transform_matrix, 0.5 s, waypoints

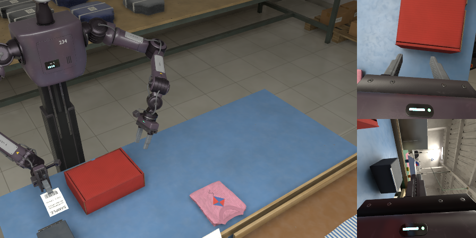R 531 -256 159, 100 -1 0, 0 0 100, 0. L 500 199 181, 13 -46 -88, -99 -6 -12, 61. Base. Camera 1748 -429 1350, -67 45 -60, 56 83 -1
right matrix: 0.007 0.002 1.000 0.531 1.000 -0.002 -0.007 -0.256 0.002 1.000 -0.002 0.159; gripper: 0.000
left matrix: -0.002 -0.991 0.133 0.500 -0.884 -0.061 -0.464 0.199 0.468 -0.119 -0.876 0.181; gripper: 0.061
base: 0.000 0.000 0.000

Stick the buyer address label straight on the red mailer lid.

right matrix: -0.015 0.127 0.992 0.463 1.000 -0.005 0.016 -0.081 0.007 0.992 -0.127 0.166; gripper: 0.004
